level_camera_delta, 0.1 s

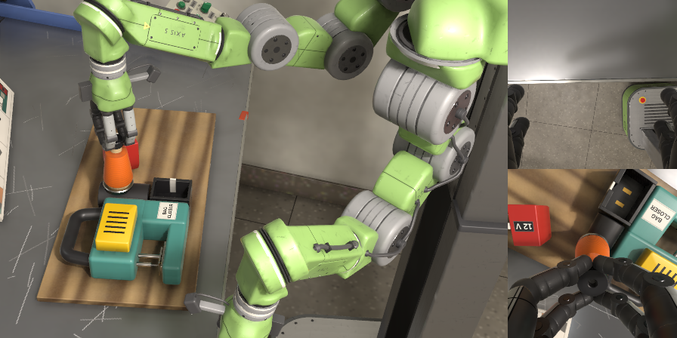R -200 832 1017, 0 100 0, 48 0 -87, 0, tips 19 -7 145, 18 8 145, -18 7 145, -18 -6 145. L 19 921 611, -20 98 1, 11 1 99, 126, tips 18 74 147, 18 -74 147, -18 -74 147, -18 74 147. Base. Camera 1008, 4 66 75, 100 -6 0

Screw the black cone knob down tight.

R500500500500562500500t499501500i500498500m500497499r500500500 L500500500 B500500500
